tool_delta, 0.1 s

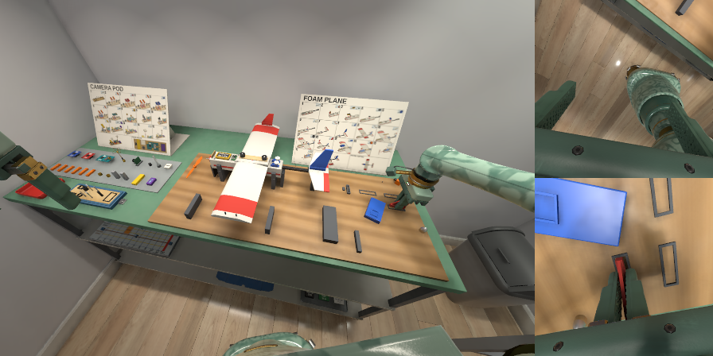R 471 528 375, 0 100 0, 21 0 98, 7. L -379 233 164, 0 100 0, 99 0 14, 110. Base. Head -8 46. Camera 563, 0 72 69, 100 0 0

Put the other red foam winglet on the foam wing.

R519493476500500500499 L500500500 B500500500
